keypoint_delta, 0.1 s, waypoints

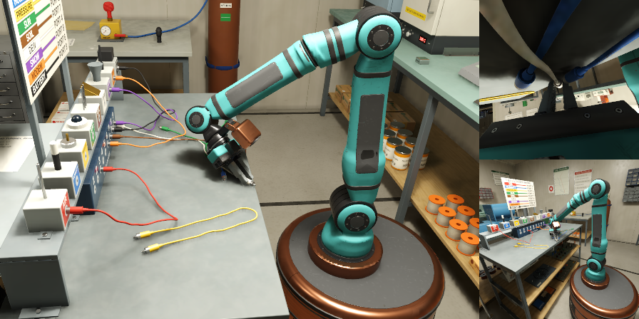R 48 704 1089, 63 59 -51, 64 0 77, 14. Base. Camera 1521, 2 51 86, 100 -4 0

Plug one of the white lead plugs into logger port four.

R500500500509500510491500489
